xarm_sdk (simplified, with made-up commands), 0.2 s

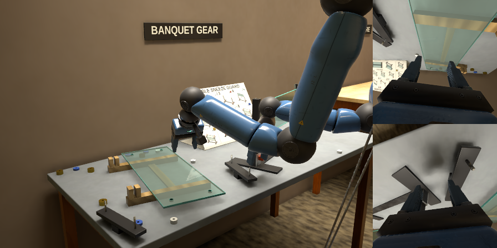R 494 16 72, 28 -7 -96, 6 100 -5, 62. L 566 307 169, 52 -23 -82, 34 94 -4, 62. Base. Camera -326 948 532, 78 -57 -25, -59 -80 -2
right.set_servo_cartesian([493.7, 15.8, 72.2, -176.8, 16.5, 177.7])
right.set_gripper_position(564)
left.set_servo_cartesian([566.0, 307.0, 168.8, -177.1, 34.5, 161.6])
left.set_gripper_position(564)
base.move(0.0, 0.0, 0.0)

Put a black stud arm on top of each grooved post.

right.set_servo_cartesian([497.9, 25.7, 74.5, -177.6, 17.0, 175.5])
left.set_servo_cartesian([550.4, 355.1, 154.6, -177.5, 34.1, 166.3])
